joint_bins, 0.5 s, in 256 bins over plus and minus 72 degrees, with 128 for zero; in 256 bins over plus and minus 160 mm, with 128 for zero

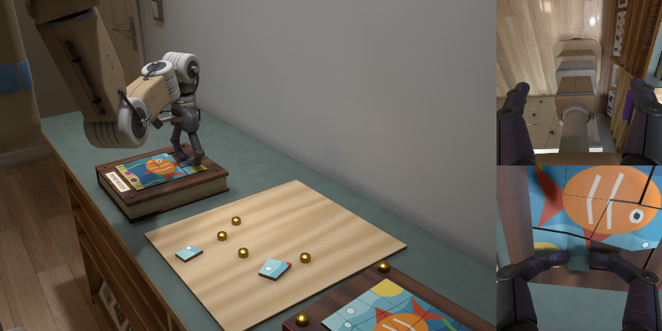R joints 5 11 46 91 17 -105 -68, 230 -563 55, -2 2 -100, 100 8 -1, 21, tips 0 -19 130, 0 18 131. L joints 116 -15 -94 91 -79 24 -73, 282 -31 330, 0 0 -100, 0 -100 0, 126, tips 0 75 146, 0 -74 147. Torso joints 663. Base. Camera -726 -132 551, 76 -48 -44, -55 -84 -3

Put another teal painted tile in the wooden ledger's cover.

128 128 128 129 128 127 128 49 128 125 129 128 133 129 128 128 128 128 128 128 128 255 128 128 128 128 128 128 128 128 128 128
